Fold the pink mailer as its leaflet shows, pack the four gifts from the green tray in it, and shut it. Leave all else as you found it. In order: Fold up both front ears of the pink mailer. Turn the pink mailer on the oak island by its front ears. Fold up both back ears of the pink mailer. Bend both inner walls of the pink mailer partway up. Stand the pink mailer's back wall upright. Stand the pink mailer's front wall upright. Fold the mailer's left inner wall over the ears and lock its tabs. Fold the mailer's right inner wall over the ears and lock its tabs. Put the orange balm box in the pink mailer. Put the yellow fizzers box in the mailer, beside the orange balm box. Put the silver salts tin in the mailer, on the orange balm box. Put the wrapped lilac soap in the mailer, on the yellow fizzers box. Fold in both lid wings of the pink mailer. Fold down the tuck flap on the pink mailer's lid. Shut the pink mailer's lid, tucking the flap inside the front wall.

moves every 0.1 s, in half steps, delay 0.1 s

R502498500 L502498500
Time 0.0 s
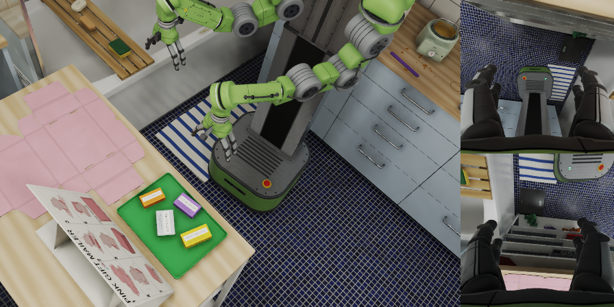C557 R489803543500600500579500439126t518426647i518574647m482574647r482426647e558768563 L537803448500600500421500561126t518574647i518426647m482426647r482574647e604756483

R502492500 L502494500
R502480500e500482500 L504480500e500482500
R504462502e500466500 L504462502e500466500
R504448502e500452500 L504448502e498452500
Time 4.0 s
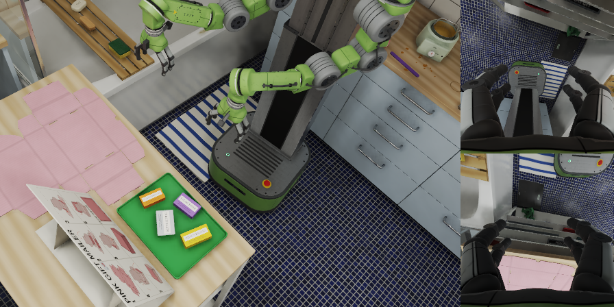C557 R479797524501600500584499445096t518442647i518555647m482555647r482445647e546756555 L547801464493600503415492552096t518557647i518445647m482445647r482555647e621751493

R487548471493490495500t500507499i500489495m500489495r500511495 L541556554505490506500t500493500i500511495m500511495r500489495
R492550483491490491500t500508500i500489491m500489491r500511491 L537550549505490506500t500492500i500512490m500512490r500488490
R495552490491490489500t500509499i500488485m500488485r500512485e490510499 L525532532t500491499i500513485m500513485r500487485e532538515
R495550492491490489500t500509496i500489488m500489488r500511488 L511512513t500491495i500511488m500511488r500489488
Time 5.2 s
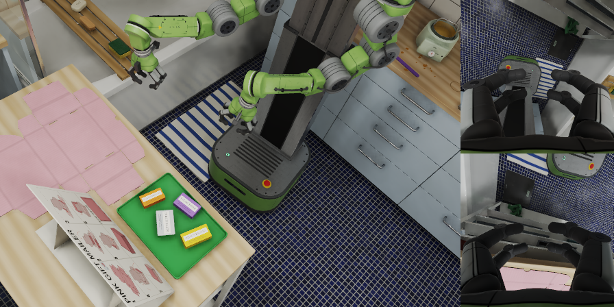C557 R476813516512599494589486456034t518474631i518524631m482524631r482476631e538759551 L556814476488599506411486544035t518528631i518476631m482476631r482524631e635763500

Ri500501500m500501500r500499500 Lt500492496i500506498m500506498r500494498
Rt500505498i500501500m500501500r500499500 Lt500498501i500494503m500494503r500506503
Lt500499501i500495502m500495502r500505502
L502500500
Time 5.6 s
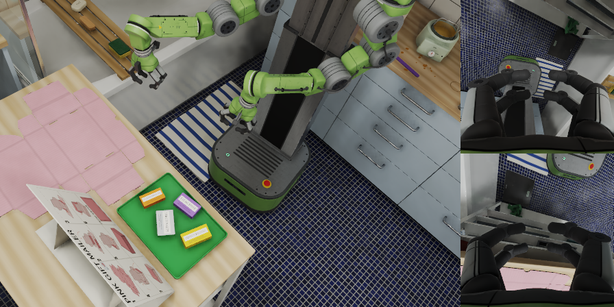C557 R476813516512599494589486456031t518476631i518524630m482524630r482476630e538759551 L556813476488599506411486544024t518523629i518482629m482482629r482518629e635763501

B502500499
B507501496
B515502491
B524502485
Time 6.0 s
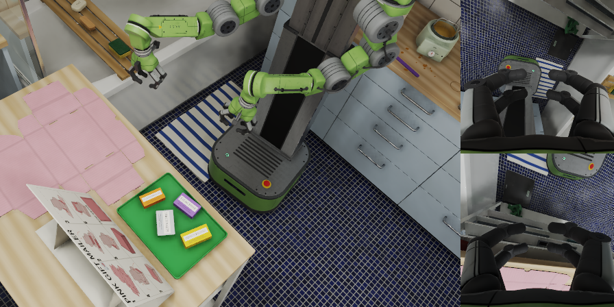C557 R476813516512599494589486456031t518476631i518524630m482524630r482476630e538759551 L555813476488599506411486544030t518523631i518477630m482477630r482523630e634763500

B532503480
B539503476
B545504472
B551504469
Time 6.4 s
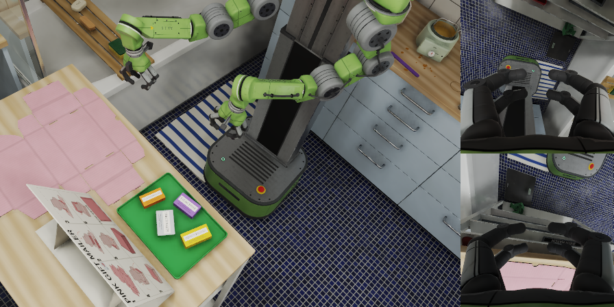C557 R467813513512599493586486451031t518476631i518524630m482524630r482476630e531759545 L545813469488599506414486549030t518523631i518477630m482477630r482523630e625763489

B555505466
B558504464
B560504463
B561504462
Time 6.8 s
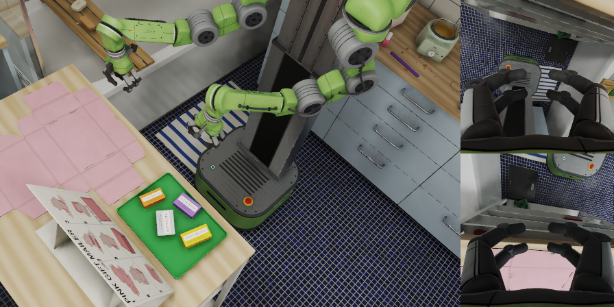C557 R452813509511599492581486443031t518476631i518524630m482524630r482476630e519759535 L525814458489599508419486557030t518523631i518477630m482477630r482523630e607763470

B561505462
B560505463
B557505465
B553504467
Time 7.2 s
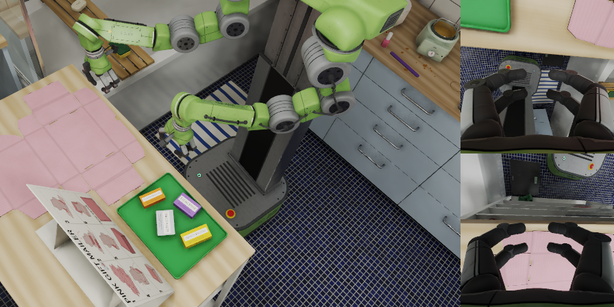C557 R434814507511599491575486435031t518476631i518524630m482524630r482476630e503759526 L501814448490599509426486565030t518523631i518477630m482477630r482523630e584763452

B548504470
B543503474
B536503478
B528503482
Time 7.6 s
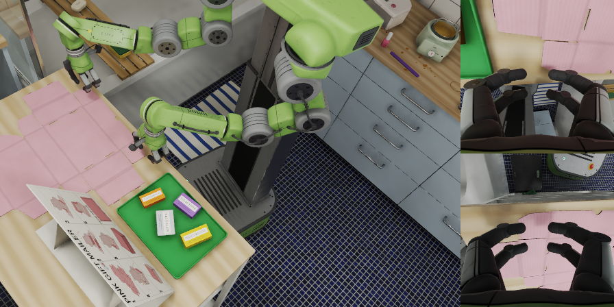C557 R421814506510599490569486429031t518476631i518524630m482524630r482476630e491759519 L483814443490599510431486571030t518523631i518477630m482477630r482523630e564763438

B520502487
B513501492
hold
hold
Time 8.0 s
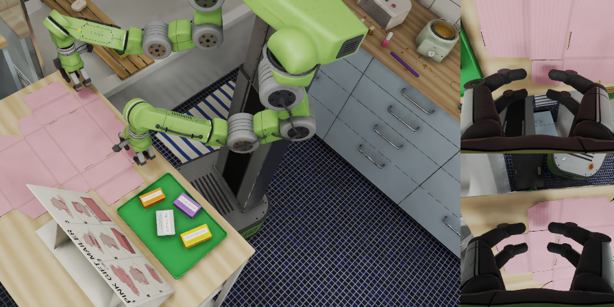C557 R413814507509599490566486426031t518476631i518524630m482524630r482476630e484759517 L472814440491599510434486574030t518523631i518477630m482477630r482523630e555763433

hold
hold
hold
hold
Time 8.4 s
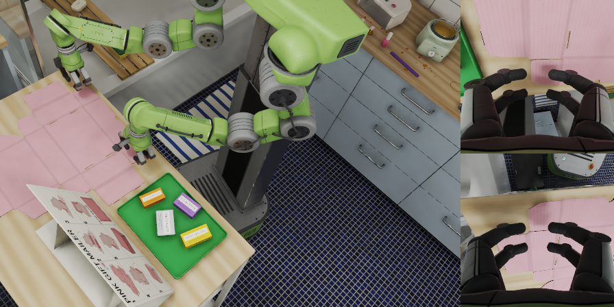C557 R413813507509599490566486426031t518476631i518524630m482524630r482476630e484759517 L472813440491599510435486574030t518523631i518477630m482477630r482523630e554763433

R502530502 L502530502
R505558506 L507558507
R507566505 L507566509500498500500
R504552502 L505552508
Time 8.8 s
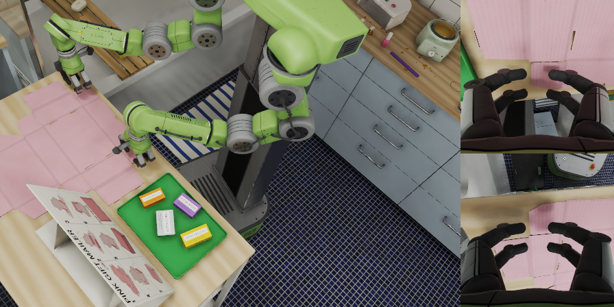C557 R413818507510599490566486426031t518476631i518524630m482524630r482476630e484761517 L472818440491599510434486574030t518523631i518477630m482477630r482523630e555765433

R506538497 L502538504
R506526497 L500526502
R504512498 L500512502
Rr500499501
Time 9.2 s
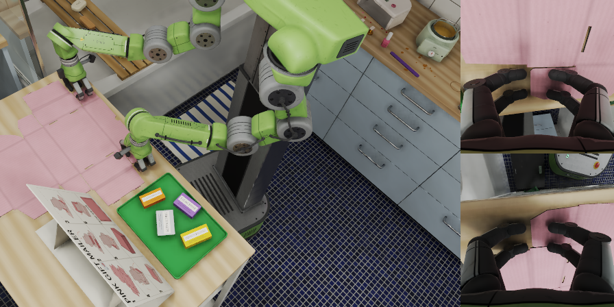C557 R413827508509599490566486426030t518477630i518524630m482524630r482477630e485765517 L472828442491599510434486574030t518523631i518477630m482477630r482523630e555767433

hold
Rt500499502r500499502 L502508502i500499502m500499502
R506508497
R506504497 L502504502m500498503
R506502497t500499502 L502502502i500498502
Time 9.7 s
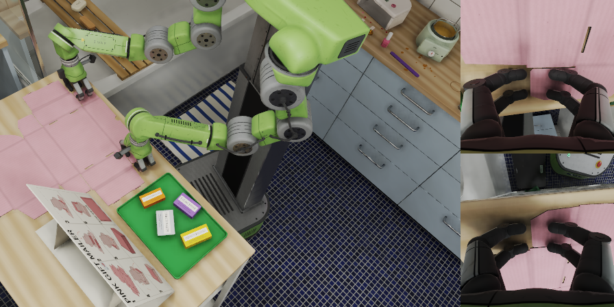C557 R413828508508599490566488426030t518477629i518524630m482524630r482477630e485765517 L472828442491599510434487574030t518524631i518477629m482477629r482523630e555767433

Rt500499502r500499502 Li500498502
Rt500499502
L504504500i500499502
hold
R506504497 L502504502
R511504491502500500500 L497504508500500498500
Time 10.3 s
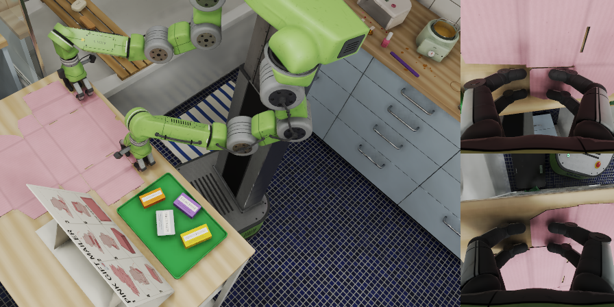C557 R413827508508599490566487426031t518476631i518524630m482524630r482476631e485765517 L472827442491599510434487574031t518524631i518477631m482477631r482523630e555767433

R517504484504500502500 L489504515496500496500
R517498486509500507500t500500501 L491498513491500491500
R511492491513500513500 L497492506487500487500
R507488493517500514500t500502500 L498488504483500486500i500501500
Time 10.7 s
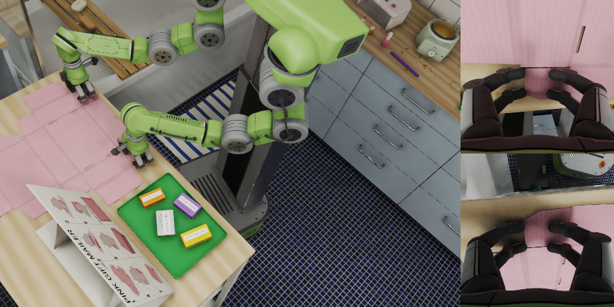C557 R415827506504600495566493425033t518474632i518524630m482524630r482475632e488766516 L470827444496600505433493574033t518524631i518474632m482474632r482523630e551766434

R507480493515498515500t500503499r500502499 L499480506483500486500i500502499m500502500
R515462487507500505500 L491460513493500495500m500503499
R524444478495500494500t500504498r500503498 L484440522507500505500i500503498
R535438465485500487500t500505497r500504498 L473434533515502513500i500506497m500506497
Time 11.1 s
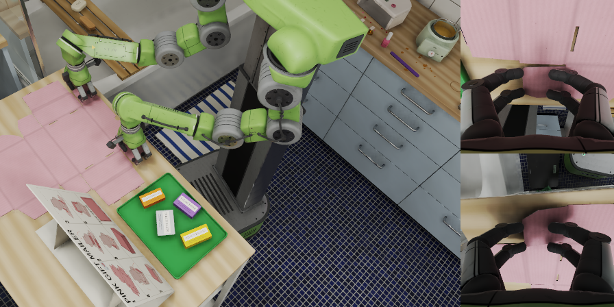C557 R416821505497600503567504425035t518473633i518524630m482524630r482473632e494767514 L469822445502600498433503574036t518524631i518471633m482471633r482523630e545763436

R544450454480500482500t500507497r500505498 L464444541518500516500i500508496m500508497
R551470447480500480500t500506497i500499500m500499500r500504498 L457462552520500518500i500511496m500511496
R555490443480500478500i500496499m500496499r500505499 L451484559520500518500i500512496m500512497
R553514443482500482500t500503500i500494498m500494498r500505500 L449512559517500512500i500509499m500509499
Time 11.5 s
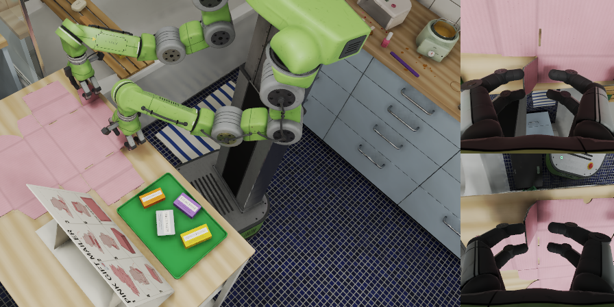C557 R424810496507599492567489426030t518477628i518523630m482523630r482478628e494762514 L462810454491599509434487574031t518524631i518476628m482476628r482523630e542761436

R549532447487500487500t500502501i500494497m500494497r500503500 L453530555513500509500m500503502
R539548460491500491500t500501502i500495498m500495498r500502501 L466546541i500498503m500499504
R528552473t500497502i500505502m500505502r500493504 L478550526505500506500i500497503m500496503
R515552487t500496502r500492504 L493552513i500495503m500495502
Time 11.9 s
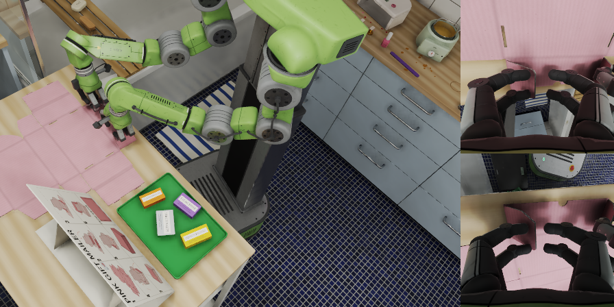C557 R432817486515598484565478427020t518481629i518517628m482517628r482483627e498764513 L453817464487598516435479573025t518523631i518482628m482482629r482523630e537763439

R510550495 L502552504i500495502m500494502
R506532497r500495502 L504534500
R504512498i500503501m500502501 Li500496501
Ri500503501m500502501r500497502
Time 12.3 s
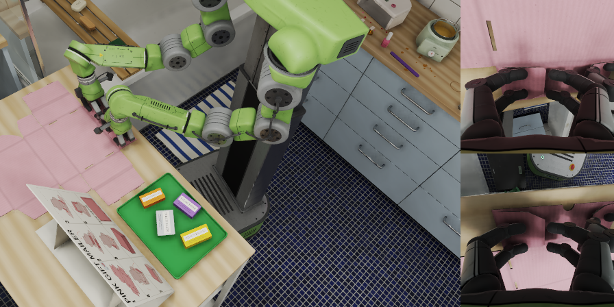C557 R434825485515597483565478427029t518477630i518522630m482523630r482477630e499768513 L452825465485597517435477573029t518523631i518478630m482478630r482523630e537766439

Lr500501500
Li500497501
R510504503500502500500t500499501i500502500m500501500 L506504503500502500500i500496501m500497501r500502500
R519504508500506500500r500496502 L511504507500506500500
R527504514502508498500m500501499 L517504509500508498500
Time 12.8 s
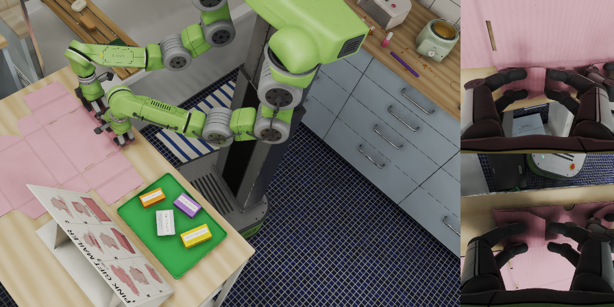C557 R434825485515597483565478427030t518477630i518523631m482524631r482477630e499769514 L452825465485597517435477573030t518523631i518478630m482478630r482523630e538766439

R532504515502510498500r500497502 L521504512500508498500i500497502m500497502
R536504517500512500500i500502499 L523504512500510498500r500502501
R538504519500512500500 L525504512500512500500
R542506518500514498500t500499502 L525504512498514500500
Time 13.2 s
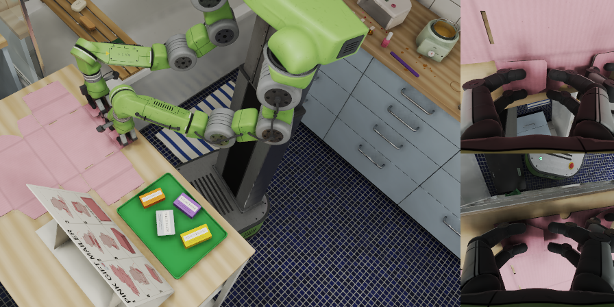C557 R438825488513597482560478423030t518477630i518523631m482524630r482476630e505769515 L455825466486597518440477577031t518523631i518476630m482476630r482523630e540767439

R542504516502516498500t500500501m500499500 L527504512498514498500i500498502
R544504516502518498500t500500499r500498503e545496510 L527504510500516498500i500498502r500501500e506502501
R543504514500516498500e529496505 L525504510500516498500e512496499
R541504512500516498500t500500499e545500508 L523504508500516498500m500500501e506496499
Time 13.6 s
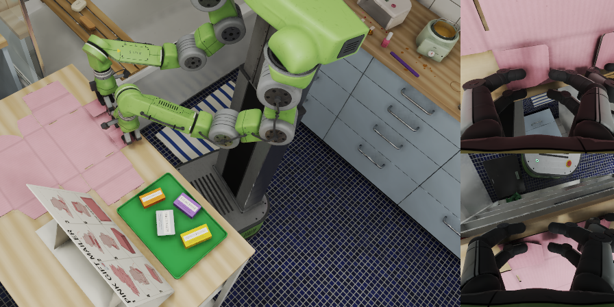C557 R445825492511598481552478417031t518476631i518524630m482524630r482476630e514770517 L460825468488597519449477583031t518524631i518476630m482475631r482524631e543767439

R539504510500516500500i500502501 L523504506500516498500m500501500e508498499
R533500507502516500500i500501501r500501499 L518502504500514498500i500498503m500502499r500501499
R528498503502514500500r500502498 L516502503500512498500
R522498504502512500500 L512502503500510498500r500502499
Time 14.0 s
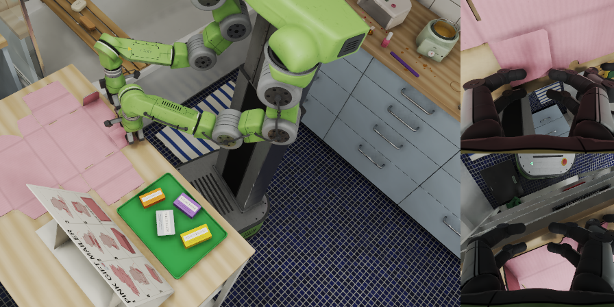C557 R452825494510597479542477412032t518476630i518524631m482524630r482474633e522770519 L464825469490597521458477588031t518524631i518477630m482475632r482523631e545767438

R520500502502510500500 L512502503500510498500
R516500503502508502500e518508502 L510502503500508498500
R514498501502508502500e516510503 L508502501500506498500i500496503r500503501
Re508508501 L506502501500504498500e498496500
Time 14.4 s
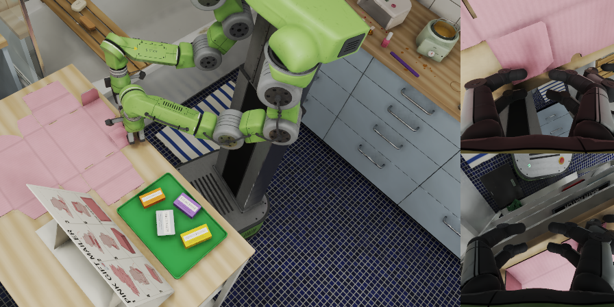C557 R455826495509597479536477410032t518476630i518524631m482523630r482476631e526771519 L465825469491597521464477590030t518523631i518478630m482476631r482522630e546767438

Ri500501500 Lr500503501
hold
Li500496502
R498498502502498502500 L506500501i500495502r500503500
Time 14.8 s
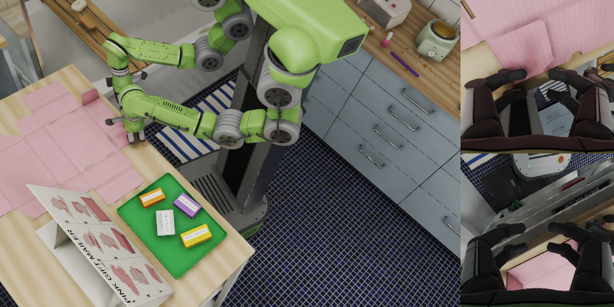C557 R456826495508597478534477409031t518476630i518523631m482523630r482476631e527772519 L466825469492597522466477591030t518523631i518477631m482476631r482523631e546766438

R481494516509488505500m500500501 L514492497
R461490534515476509500 L521482488
R450488543519468510500i500499500 L524478480r500499500
R450488545519466510500 L522482476498498500500i500499500r500498500
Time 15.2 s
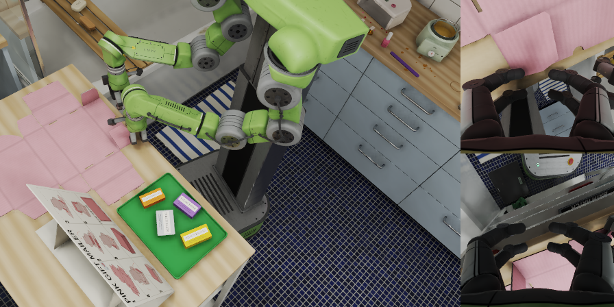C557 R451825500507599485545484412032t518476630i518525631m482524631r482476631e524771519 L468823468492597521466477591034t518523631i518473632m482476631r482526631e548766437

R450488545519466510500 L514490477494490497500i500502499
R451490541517468510500 L502496480491482495500i500503498
R453492518513478509500m500500499 L494500482487476493500i500503498r500499500
R459496494507488505500 L491502485485474491500
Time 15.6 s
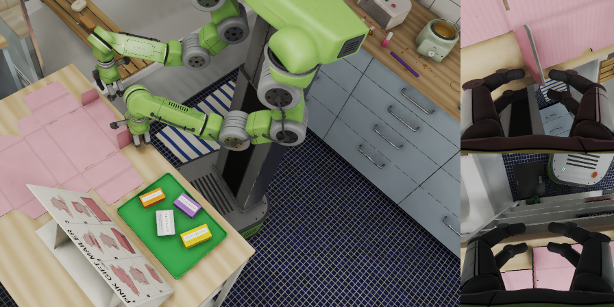C557 R440823509502600498565497424031t518476630i518523631m482523631r482476631e516769518 L470822463493598517458482589033t518524631i518475631m482476631r482524631e550766437

R462498477 L491502485485472491500
R463498469 L491502485485472491500i500501500
R465498465 L491502485485472491500
R469498465 L491502485487476491500
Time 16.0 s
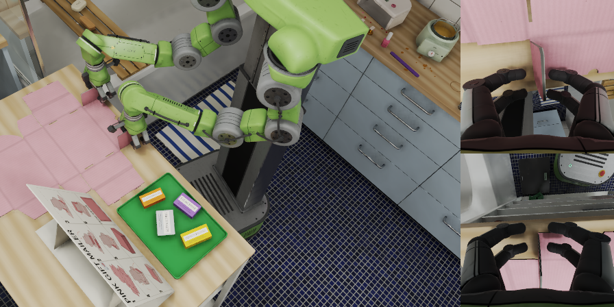C557 R432823504501600500567500426031t518476630i518523631m482523630r482476631e508769516 L468822460497600505440494580031t518523631i518476630m482476631r482524631e545764438

R480498478 L495500490491484495500
hold
hold
L504498500
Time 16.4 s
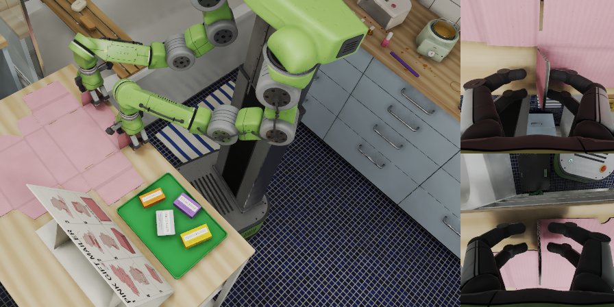C557 R428823500501600500567500426031t518476630i518523631m482523630r482476631e503769515 L467823458500600500433500574031t518523631i518477630m482476631r482524631e541763439

hold
hold
R497500494t500505500i500495500m500495500r500505500 L495500494t500495500i500505500m500505500r500495500
R493500491 L489500491
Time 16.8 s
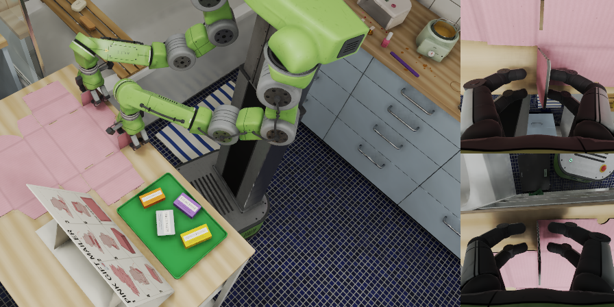C557 R428822500500600500567500426031t518476630i518523631m482523630r482476631e503769515 L467822458500600500433500574031t518523631i518477631m482476631r482523631e542763439

R491498487i500495500r500505500 L487500489i500505500m500505500r500495500
R491498487t500503500i500495500m500495500r500505500 L489500489t500497500i500505500m500505500r500495500
R491498487i500495500m500495500r500505500 L489498491i500505500m500505500r500495500
R491498489t500502500i500495500r500505500 L489498491t500498500i500505500m500505500r500495500
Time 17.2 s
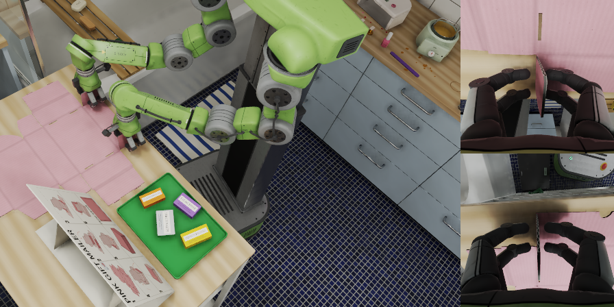C557 R426823498500600500567500426019t518482630i518517631m482517630r482482631e501769514 L464823456500600500433500574019t518518631i518483631m482483631r482517631e539763439

R495498492t500503500i500495500m500495500r500505500 L493498495t500497500i500505500m500505500r500495500
Rt500504500i500495500m500495500r500505500 Lt500496500i500505500m500505500r500495500
Rt500504500i500495500r500505500 Lt500496500i500505500m500505500r500495500
Rt500504500i500495500m500495500r500505500 Lt500496500i500505500m500505500r500495500
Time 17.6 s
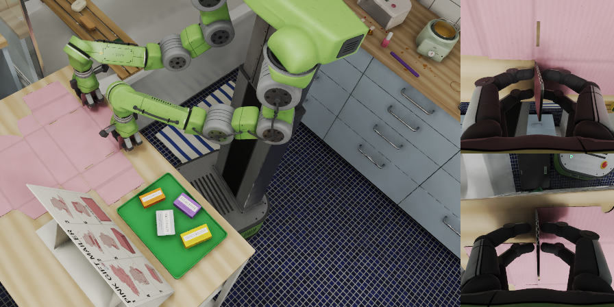C557 R424823497500600500567500426011t518485631i518512631m482513630r482487631e499769514 L462823455500600500433500574011t518515631i518488631m482488631r482512631e538762439

R502498500t500504500i500495500m500495500r500505500 Lt500496500i500505500m500505500r500495500
Rt500504500i500495500m500495500r500505500 Lt500496500i500505500m500505500r500495500
Rt500504500i500499499m500495500r500500499 Lt500495500i500500499m500500499r500500499
Rt500504500i500500499m500501500r500500499 Lt500495499i500499499m500500499r500500499
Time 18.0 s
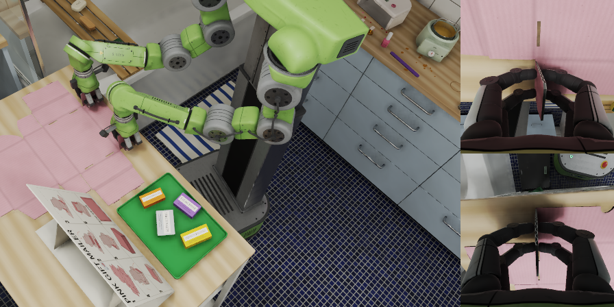C557 R424823497500600500567500426002t518490631i518508631m482508631r482491632e499769514 L462822455500600500433500574002t518510631i518492631m482492631r482508631e538762439

Rt500500499i500498499m500499500r500503499 Lt500499498i500504497m500504497r500495497
Rt500502497i500493496m500494496r500508496 Lt500497497i500510495m500510495r500491495
Rt500505496i500488493m500489493r500512493 Lt500495495i500515492m500515492r500487493
Rt500507496i500486492m500487492r500514492 Lt500493496m500514492r500487493
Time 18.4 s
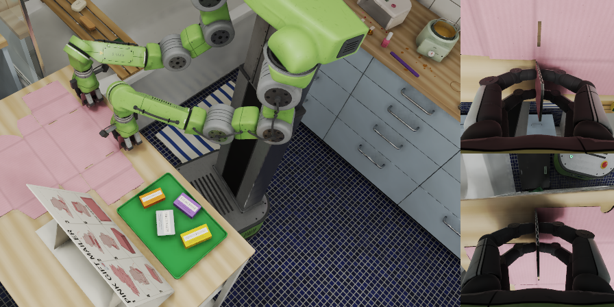C557 R424823497500600500567500426000t518491630i518507631m482507630r482491631e499769514 L462823455500600500433500574000t518508630i518493630m482493631r482508630e538762439

Lr500487492
Ri500488493r500514492
R508498503500502500500 L504498502500502500500t500494496
R517498509500504500500 L508498503500506500500
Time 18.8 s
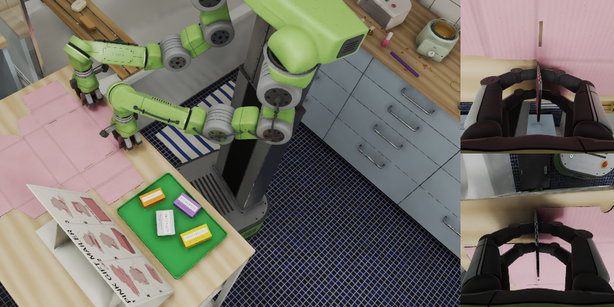C557 R424823497500600500567500426000t518492630i518506631m482506630r482491631e499769514 L462823455500600500433500574000t518508630i518493630m482493631r482507630e538762439

R525498514500506500500 L512498505500508502500
R528498516500508500500 L515498507500508502500
R532498517500510500500 L517500509500510500500
R536498519500510500500 L517498507500512500500
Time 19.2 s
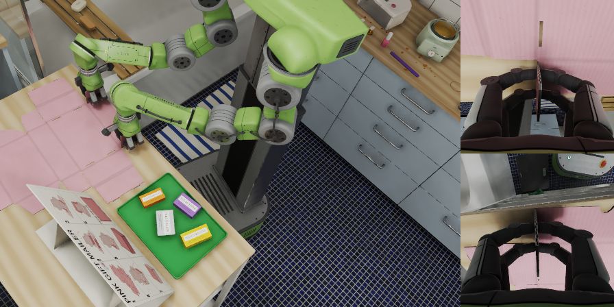C557 R429823500500600500563500422000t518492630i518506631m482506630r482491631e503770515 L465823456500600500437500577000t518508630i518493630m482493631r482507630e540763439

R540498520500512500500 L517498507502514500500
R544498520500514500500 L519500506502514500500
R546498520500516500500 L518500504500516500500
R546498518500516500500 L520500502500516500500
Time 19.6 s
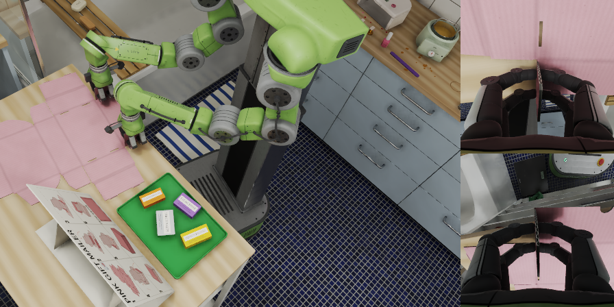C557 R436822504500600500555500417000t518492630i518506631m482506630r482491631e511770517 L468823457500600500444500583000t518508630i518493630m482493631r482507630e542763439

R546498516500516500500 L516498503500516500500
R543500514500514500500 L514498501500516500500
R539500510500514498500 L512498499500516500500
R535500509500512498500 L510500499502514500500
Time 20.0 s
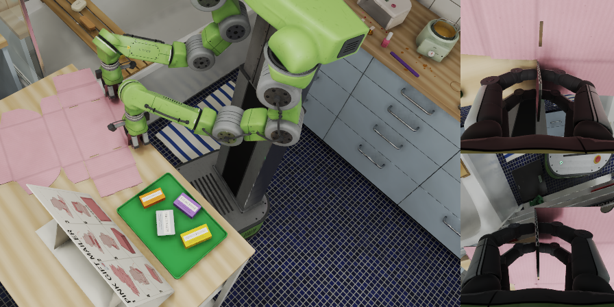C557 R445823508500600500546500411000t518492630i518506631m482505630r482491631e520771518 L471822457500600500454501589000t518508630i518493630m482493631r482507630e545763439

R529498507500512500500 L506500499502512502500
R524498504500510500500 L506500499500510502500
R520500502500508500500 L504498498500510500500
R518500502500506500500 L504498498500508500500
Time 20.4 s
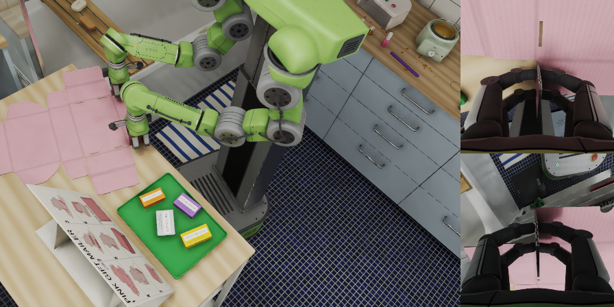C557 R450822509500600500538500407000t518492630i518506631m482506630r482491631e526771519 L472823457500600500462500592000t518508630i518493630m482493631r482507630e547763438

R514500503500504500500 L502498500500506500500
R508498499500502500500
Lr500486491
hold
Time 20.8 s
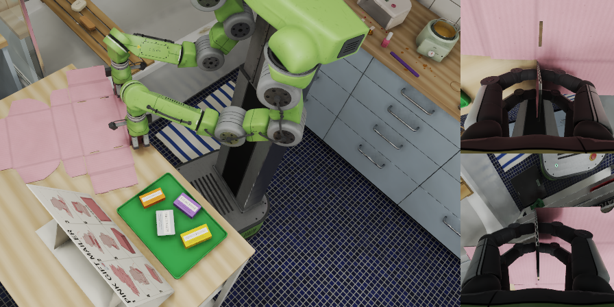C557 R452822510500600500535500406000t518492630i518506631m482505630r482491631e528771519 L472822457500600500465500594000t518508630i518493630m482493631r482507630e547763438

Ri500489493m500489493 Li500512493
Rt500503498i500495497m500495497r500507496 Lt500497499i500506497m500506497r500493497
Rt500499500i500499500m500499500r500501500 Lt500501500i500501500m500501500r500499500
Ri500501500m500501500r500499500 Li500499500m500499500r500501500
Rt500498500i500502500m500502500r500498500 L502500500t500502500i500498500m500498500r500502500
Rt500498499i500502499m500502499r500498499 Lt500502499i500498499m500498499r500502499
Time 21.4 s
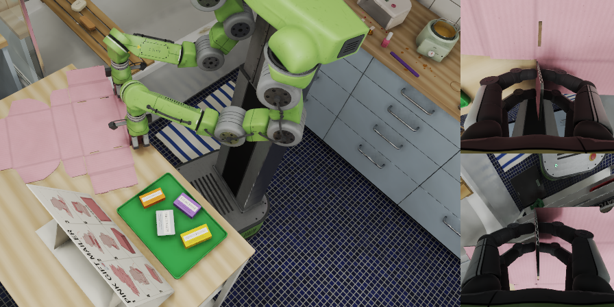C557 R452823510500600500535500406000t518490630i518507631m482506631r482490632e528771519 L472822457500600500465500594001t518509631i518493631m482492631r482508631e547763438

Rt500497499i500503499m500503499r500497499 Lt500503499i500497499m500497499r500503499
Rt500491501i500511500m500510500r500492500 Lt500509500i500490500m500490500r500509500
Rt500487501i500515500m500515500r500488500 Lt500513501i500486500m500486500r500513500
Rt500490501
Rt500495500m500508500 Lr500507500
